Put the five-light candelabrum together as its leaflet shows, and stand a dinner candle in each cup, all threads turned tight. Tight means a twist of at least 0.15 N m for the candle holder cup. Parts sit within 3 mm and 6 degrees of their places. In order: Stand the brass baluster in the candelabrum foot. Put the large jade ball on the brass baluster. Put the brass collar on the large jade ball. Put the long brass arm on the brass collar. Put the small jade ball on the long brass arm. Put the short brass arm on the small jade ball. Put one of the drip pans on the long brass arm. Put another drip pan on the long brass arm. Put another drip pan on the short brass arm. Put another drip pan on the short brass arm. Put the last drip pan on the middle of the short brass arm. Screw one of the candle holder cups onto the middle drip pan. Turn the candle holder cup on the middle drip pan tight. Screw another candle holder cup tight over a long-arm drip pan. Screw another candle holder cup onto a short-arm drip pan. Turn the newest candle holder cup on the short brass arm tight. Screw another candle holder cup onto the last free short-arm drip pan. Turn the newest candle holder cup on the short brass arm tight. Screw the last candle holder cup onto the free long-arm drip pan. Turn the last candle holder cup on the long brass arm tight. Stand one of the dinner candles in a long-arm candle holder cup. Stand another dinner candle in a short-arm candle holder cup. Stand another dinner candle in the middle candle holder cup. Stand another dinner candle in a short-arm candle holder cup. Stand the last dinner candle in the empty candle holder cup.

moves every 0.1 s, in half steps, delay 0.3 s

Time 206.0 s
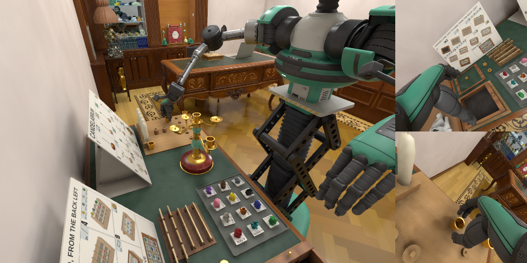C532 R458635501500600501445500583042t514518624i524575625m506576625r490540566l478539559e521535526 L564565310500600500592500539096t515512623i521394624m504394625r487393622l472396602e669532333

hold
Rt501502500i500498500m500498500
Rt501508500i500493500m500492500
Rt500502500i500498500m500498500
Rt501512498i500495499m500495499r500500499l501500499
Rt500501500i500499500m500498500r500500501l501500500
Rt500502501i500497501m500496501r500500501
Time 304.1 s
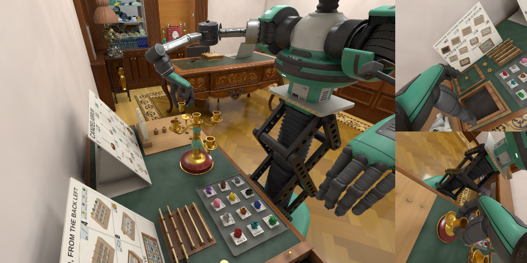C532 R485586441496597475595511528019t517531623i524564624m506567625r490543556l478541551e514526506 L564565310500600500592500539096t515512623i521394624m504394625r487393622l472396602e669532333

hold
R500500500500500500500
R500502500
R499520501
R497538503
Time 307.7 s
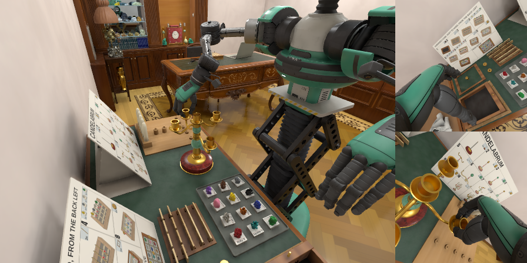C532 R488595439506597522403511480020t517530624i524563625m506567625r490543556l478541551e516529516 L564565310500600500592500539096t515512623i521394624m504394625r487393622l472396602e669532333

R499500501503588500500e493490440
R500498500503544500500t501511497m500490497
hold
hold
Rt501509498m500491497
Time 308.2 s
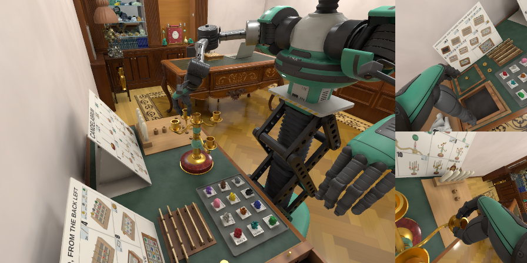C532 R487595439522597510423511563020t517530624i524564625m506567625r490543556l478541551e514529500 L564565310500600500592500539096t515512623i521394624m504394625r487393622l472396602e669532333

R503498500500494500500t500505499i499498500m500496499
R504496501500484500500t499500500i500501500m500501500
R504496501500464500500t500499500
R504498501499442501500t499498500i500501500m500501500
R506498500496414504500t499498500i500501500m500502500e507478562
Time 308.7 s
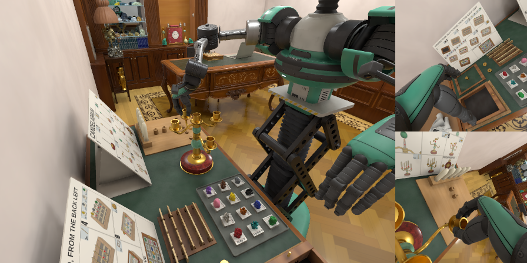C532 R487595439522597510422511562021t517530624i523565625m506567625r490543556l478541551e514529501 L564565310500600500592500539096t515512623i521394624m504394625r487393622l472396602e669532333

R507498502493394504500
R507498502491384503500i500501500m500501500
R506500503493382501500m500499500e532486602
R503498503493380501500m500498500
R503498503492382500500
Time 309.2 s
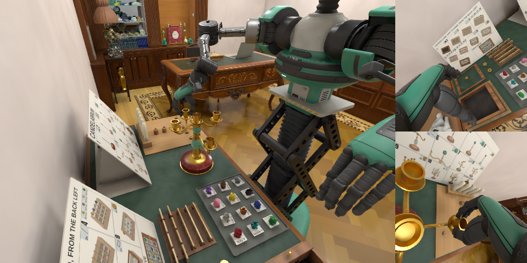C532 R488595439509598518400509500026t517527624i524567626m506571625r490543556l478541551e516526517 L564565310500600500592500539096t515512623i521394624m504394625r487393622l472396602e669532333

R501498504492394497500e534486564
R500498506493408496500
R497498503494414494500
R497500503494418494500
R496498501496420496500
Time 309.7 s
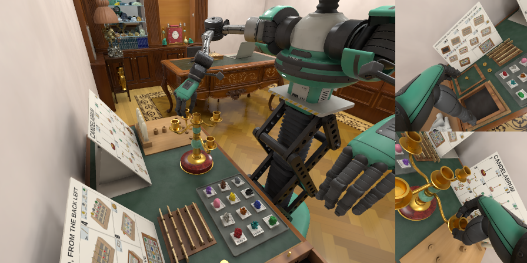C532 R489595440493599513446507416026t517527624i524567626m506569625r490543556l478541551e524522535 L564565310500600500592500539096t515512623i521394624m504394625r487393622l472396602e669532333

R494498503496420496500e489506483
R497498503497412494500
R496498501497404491500t500501499
R497500500500394492500e463520424
R496500499500386492500
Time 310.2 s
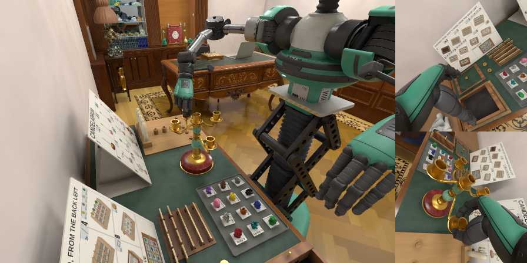C532 R488595441490599503514505401027t517527624i524567626m506569625r490543556l478541551e523524533 L564565310500600500592500539096t515512623i521394624m504394625r487393622l472396602e669532333

R497498497503382492500
R499500499506380492500e470508376
R499500499507380496500t500501500
R499498499509382497500
R501498499509418497500
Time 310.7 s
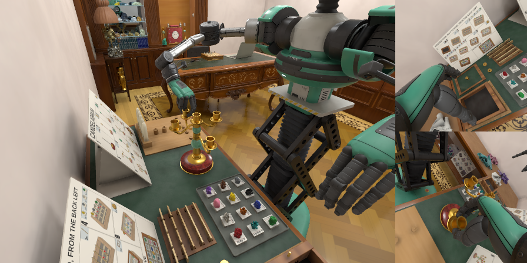C532 R487595440496600496589502454027t517527624i524568626m506569625r490543556l478541551e515528510 L564565310500600500592500539096t515512623i521394624m504394625r487393622l472396602e669532333

R500498500504462499500
hold
R500500503t499501500
Rt497500501i500498500m500498500r500498507l501498506
R500500500503510500500t498500501m500499500r500497510l501498509e501494504
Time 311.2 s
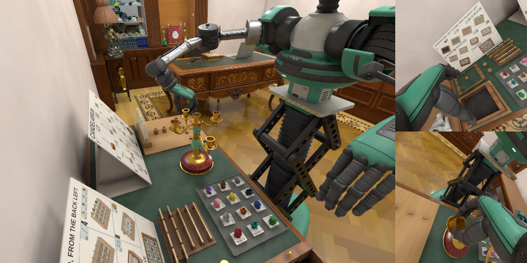C532 R487595440500600498598500521027t517527624i524568626m506569625r490543556l478541551e513529494 L564565310500600500592500539096t515512623i521394624m504394625r487393622l472396602e669532333

R500500500503522500500t499505499i500496499m500497499r500498507l500499506
R500500503501556501500t501510497i499495498m500495498r500500499l500501500
R500500503499590501500t501505498i499497499m500498499r500500497l501500497e503500575
R499500504499612501500t501505499i499496499m500498500r500500497l501500498
R500498503499618501500t501506499m500497500r500500497l500500498
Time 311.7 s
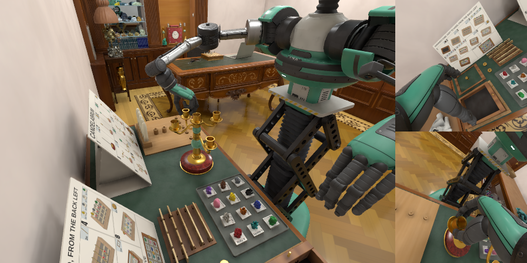C532 R487595440500600500599500511024t515527624i524566625m506567625r490540565l479539558e513529497 L564565310500600500592500539096t515512623i521394624m504394625r487393622l472396602e669532333

R500498503499618501500t501507499i499494499m500496499l500500498e528492612
R501498501499618501500t502508498r500500497l500500498
R501498501499618501500t502510498i499494499m500495498r500501497l500501498e541478600
R501500501499614501500t502511497i499493498l500501498
R501498501499602501500l500501498e532466559
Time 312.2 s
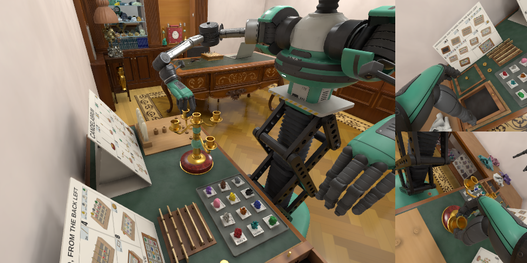C532 R487595441499600500565501424022t514528624i524565625m506566625r490540560l479540554e519527523 L564565310500600500592500539096t515512623i521394624m504394625r487393622l472396602e669532333

R503498500497586500500r499501499
R503500500499576501500m500494498l500501499
R503498500500570500500e507468507
R503498500500570500500r500501499
R504498499500568500500
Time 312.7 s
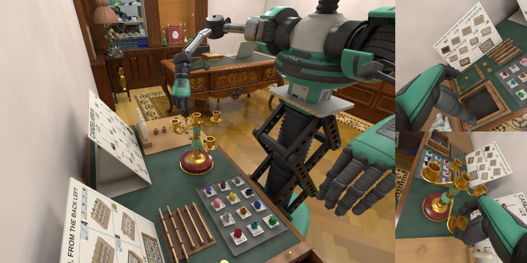C532 R487595441500600500482500402022t514529624i524565625m506566625r490542557l478541552e526520537 L564565310500600500592500539096t515512623i521394624m504394625r487393622l472396602e669533333

R504500499501572501500
R503498497501584501500t504510498
R503498497501598501500e473502454
R503498497503610503500
R503498497503616503500
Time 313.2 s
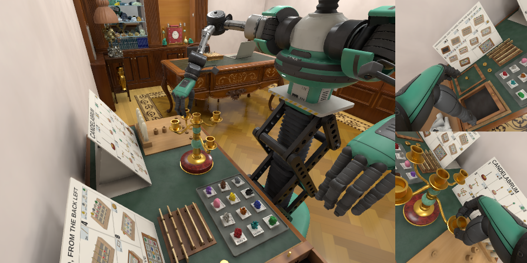C532 R488595441501600499428500430021t513529624i524565625m506566625r490543556l478542551e525518535 L564565310500600500592500539096t515512623i521394624m504394625r487393622l472396602e669532333

R501498496503618503500e458508396
R501498496501618501500
R501498496501618501500e474518395
R499498496503616500500t503509498m499495498
R501498496504580501500i499494499
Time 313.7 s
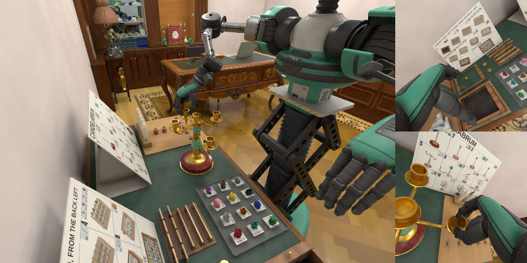C532 R488595440501600499402501520022t515529624i524565625m506566625r490543556l478542551e516520515 L564565310500600500592500539096t515512623i521394624m504394625r487393622l472396602e669532333

R501498496503536500500t503508498
hold
hold
R500498497501488501500t502506499i499494499m500495499
R497498497500472500500t501502499i500498499m500498499
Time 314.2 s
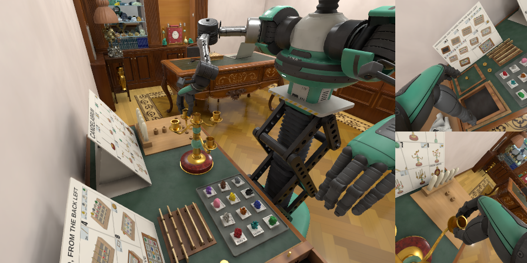C532 R488595440501600499436501577022t515529624i524566626m505566625r490543556l478542551e513524502 L564565310500600500592500539096t515512623i521394624m504394625r487393622l472396602e669532333

R497498497500436500500t499500500i500501500m500501500e505478543
R499498499500402500500t499499500
R500498500500384500500t500499500i500502500m500502500
R503498503500382500500t500499500i500502500e531482601
R503498503500382500500
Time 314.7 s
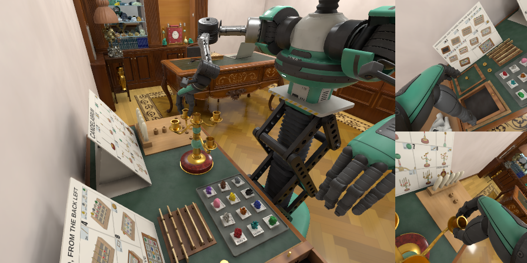C532 R488595440501600499416501554024t515528624i524566626m505567625r490543556l478542551e514521510 L564565310500600500592500539096t515512623i521394624m504394625r487393622l472396602e669532333

R501498501499382501500
R500500503499390501500m500499500e538492574
R500500503499398499500
R499500501499410499500e517480526
R497498500499422499500
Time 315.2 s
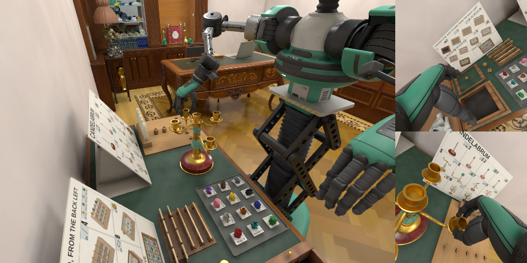C532 R488595440501600500410500456027t515527624i524569626m505569625r490543556l478542551e523518533 L564565310500600500592500539096t515512623i521394624m504394625r487393622l472396602e669532333

R496498501499430501500
R497500503499432501500e500518503
R496500501500430500500e496544499
R497500500500426500500e492558491
R497498500499422499500
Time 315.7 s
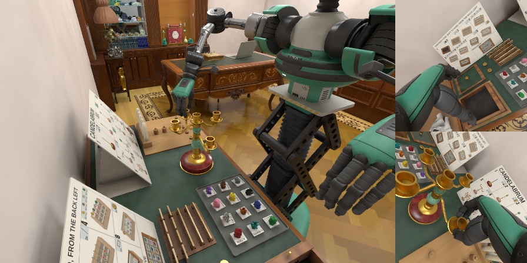C532 R488594440500600500461500408027t515526624i524569626m505568625r490543556l478542551e525516536 L564565310500600500592500539096t515512623i521394624m504394625r487393622l472396602e669532333

R501500501499408499500
R500500500500392500500
R501500499500382500500i500501500r500499502l500499501
R499500499499382499500t500499500m501500500r500497503l501498505
R500500500501382499500r500498506e468510389
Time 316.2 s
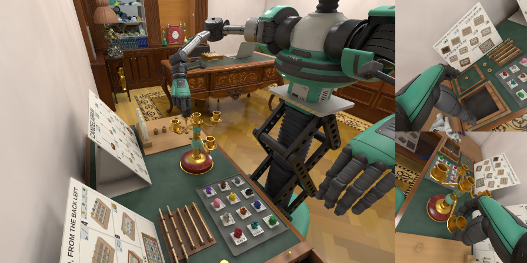C532 R487595441500600500530500405027t515526624i524569626m505568625r490543556l478542551e521527528 L564565310500600500592500539096t515512623i521394624m504394625r487393622l472396602e669532333

R500500500501382499500e475496385
R500498500501380501500i500499500m500501500l500499502
R500500500501386501500r500500502l500500502e492490402
R499500501503422500500r500500502
R499498501504466501500r500500502l501500502
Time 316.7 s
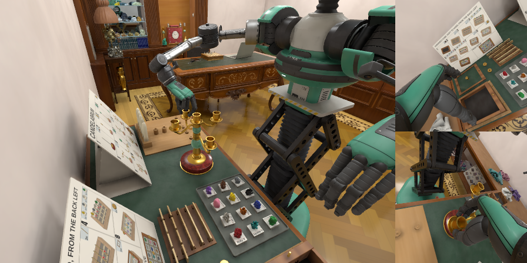C532 R487595440500600498597499477028t515525624i524569626m506568625r490540562l479540556e514529502 L564565310500600500592500539096t515512623i521394624m504394625r487393622l472396602e669532333

Rr500500502
Rr500500502
hold
hold
R499500501500512500500t500504500i500496500m500496500l500500501
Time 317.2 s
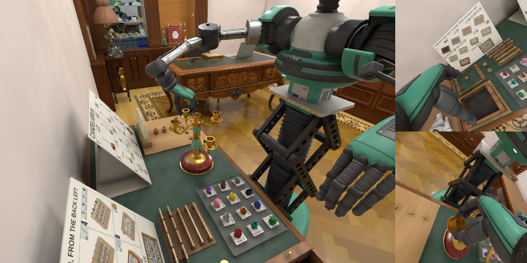C532 R488595440500600499598500521028t515525624i524568626m506569625r490540565l479539559e513528494 L564565310500600500592500539096t515512623i521394624m504394625r487393622l472396602e669532333

R499500501500528500500t500504499i500497499m500498499l500499500
R500500503499564501500t500501500i500497500m500499500
R500500503499596501500t500502500m500499500e504500582
R499500504500614500500t501507498i499495499m500497499r500500499l500501499
R500498503500618500500t501512497i499493498m500494498r500500497l501500497
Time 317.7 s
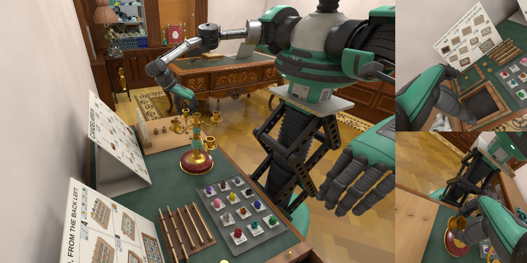C532 R487595440500600500600500508025t515527624i524567625m506567625r490540566l479539559e513529498 L564565310500600500592500539096t515512623i521394624m504394625r487393622l472396602e669532333

R501498501499620501500t501511497i499493498l501501497e531490615
R500496500499618501500i499493498m500494498r500500497
R500496500499616501500r500500497l501501498e539476593
R500496500499614501500l500500498
R500496500499600501500r500500497l500500498e530464554
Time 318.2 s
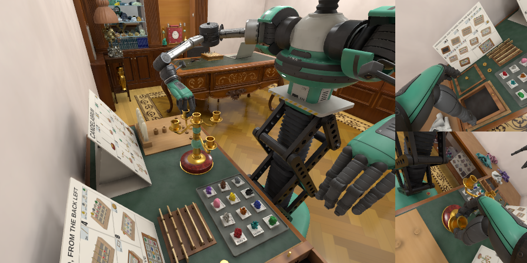C532 R487595441499600501561501421022t515529624i524565625m506566625r490540563l479539556e519527524 L564565310500600500592500539096t515512623i521394624m504394625r487393622l472396602e669532333

R501498499499584501500
R501496499499574501500r500501497l500501498
R501496499499570501500e508474511
R501498499497570500500
R501498499500570500500t502511497r500501499l500501499
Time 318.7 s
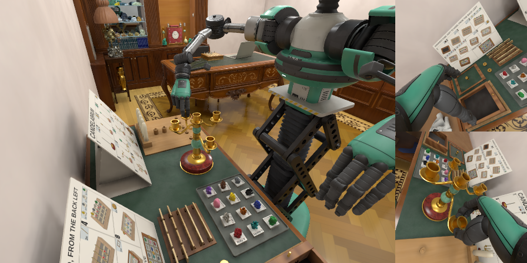C532 R487595441500600500480500402021t515529624i524565625m506566625r490540559l479540554e526520537 L564565310500600500592500539096t515512623i521394624m504394625r487393622l472396602e669532333

R503498500500574500500
R501498499500588500500e483506474
R501496499500602500500r499501499l500501499
R500496497501612501500e460502427
R500498497501616501500
